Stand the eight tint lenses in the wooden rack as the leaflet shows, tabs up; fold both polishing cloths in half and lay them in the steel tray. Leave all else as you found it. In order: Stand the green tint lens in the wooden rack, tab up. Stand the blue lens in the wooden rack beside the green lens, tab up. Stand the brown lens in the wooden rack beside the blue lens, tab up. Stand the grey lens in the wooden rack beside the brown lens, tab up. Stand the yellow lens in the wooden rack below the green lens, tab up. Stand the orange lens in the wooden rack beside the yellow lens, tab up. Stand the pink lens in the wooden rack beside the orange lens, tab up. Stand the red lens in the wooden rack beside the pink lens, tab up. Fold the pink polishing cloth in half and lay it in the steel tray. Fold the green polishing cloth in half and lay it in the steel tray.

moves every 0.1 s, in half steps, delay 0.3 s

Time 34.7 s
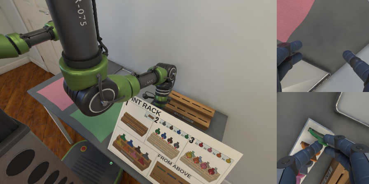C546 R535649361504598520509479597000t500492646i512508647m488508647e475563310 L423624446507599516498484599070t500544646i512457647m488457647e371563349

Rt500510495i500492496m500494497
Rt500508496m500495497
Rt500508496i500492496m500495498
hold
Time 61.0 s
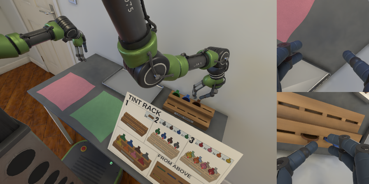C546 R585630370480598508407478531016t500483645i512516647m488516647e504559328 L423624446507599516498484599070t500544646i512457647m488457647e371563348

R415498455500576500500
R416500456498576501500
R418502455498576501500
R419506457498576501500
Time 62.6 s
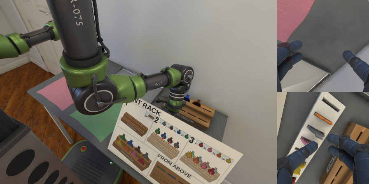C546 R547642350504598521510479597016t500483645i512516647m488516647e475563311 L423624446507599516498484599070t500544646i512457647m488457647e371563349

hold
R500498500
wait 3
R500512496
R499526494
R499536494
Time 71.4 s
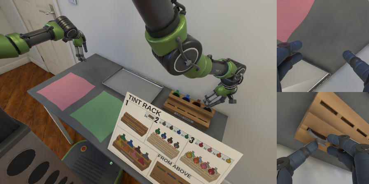C546 R605640366477597499403477489015t500483645i512516646m488515646e528547334 L423624446507599516498484599070t500544646i512457647m488457647e371563348

R486446488500540500500
R472454477499558498500
R458466464499570498500
R445480453500574500500
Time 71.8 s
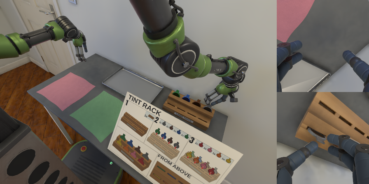C546 R605635366477597501403477495015t500483645i512516646m488516646e524549332 L423624446507599516498484599070t500544646i512457647m488457647e371563348

R435488445500576500500
R430492439498576501500
R426494437498576501500
R426496437498576501500
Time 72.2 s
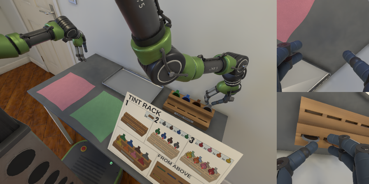C546 R599630360480597509407478531015t500483645i512516647m488516646e514555328 L423624446507599516498484599070t500544646i512457647m488457647e371563348

R426498437498576501500
R427500439498576501500
R428502440497576499500
R428504440498576501500
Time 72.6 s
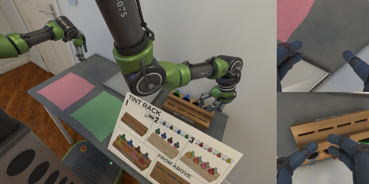C546 R586629349486597517432478570015t500483645i512516647m488516646e502560322 L423624446507599516498484599070t500544646i512457647m488457647e371563348

R429508442498576501500
R433522444498574501500
R438544450498572501500
R451558459498564501500
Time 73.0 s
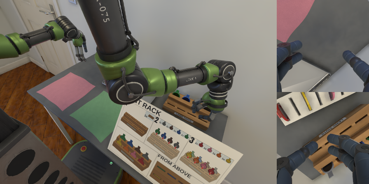C546 R576630341493598521462478590015t500483645i512516646m488516646e491563317 L423624446507599516498484599070t500544646i512457647m488457647e371563348

R463564473500550500500
R478552483500532500500
R488532491500518500500
R494514494
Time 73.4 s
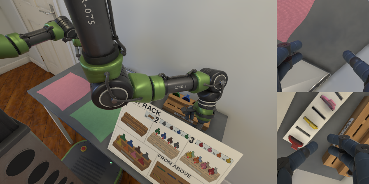C546 R567636334501598521499479598015t500483645i512516646m488516646e485563315 L423624446507599516498484599070t500544646i512457647m488457647e371563349

hold
hold
hold
R498512497499498498500
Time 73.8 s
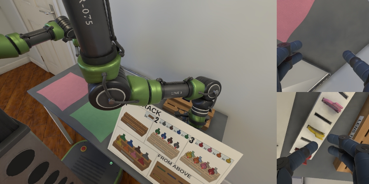C546 R566642332503598521510479597015t500483645i512516646m488516646e485563315 L423624446507599516498484599070t500544646i512457647m488457647e371563349

R498526497
R498536497
R499536498
R499526498
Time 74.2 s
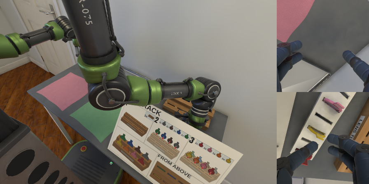C546 R565644332504598521510479597015t500483645i512516646m488516646e485563315 L423624446507599516498484599070t500544646i512457647m488457647e371563349

hold
hold
Rt500503500i500496500m500496500
Rt500504500i500495500m500495500
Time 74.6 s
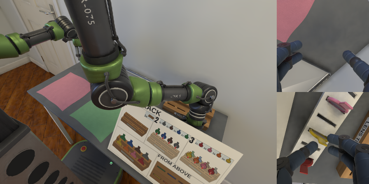C546 R566648332504598520509479597015t500483645i512516646m488516646e486563315 L423624446507599516498484599070t500544646i512457647m488457647e371563349

hold
Rt500504500i500495500m500495500
Rt500504500i500495500m500495500
Rt500504500i500495500m500495500
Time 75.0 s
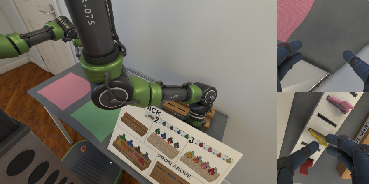C546 R566649332504598520509479597008t500486645i512512647m488512647e486563315 L423624446507599516498484599070t500544646i512457647m488457647e371563348

Rt500504500i500495500m500495500
Rt500504500i500496500m500496500
Rt500504501
Rt500501499i500498499m500499499
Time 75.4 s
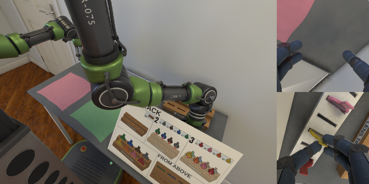C546 R566649332504598520509479597000t500491645i512507647m488506647e486563315 L423624446507599516498484599070t500544646i512457647m488457647e371563349

Rt500504497i500495497m500496498
Rt500508495i500491495m500494496
Ri500492496m500493497
hold
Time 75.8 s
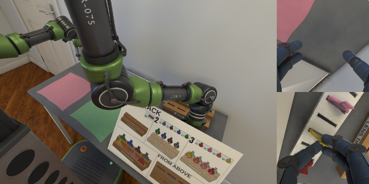C546 R566649332504598520509479597000t500493644i512505646m488503646e486563315 L423624446507599516498484599070t500544646i512457647m488457647e371563349

hold
R497476499500498500500
R497456502500494500500
R497450518500476500500
R494456534500454500500
